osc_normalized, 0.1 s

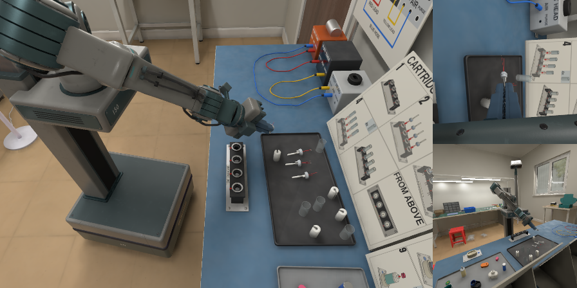R 619 -29 93, 68 37 -63, 61 18 77, 1. Base. Camera 617 -579 652, -18 63 -76, 97 22 -4

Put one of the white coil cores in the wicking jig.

[-0.027, -0.018, 0.010, -0.117, -0.090, 0.165, 1.00, 0.000, 0.000, 0.000]
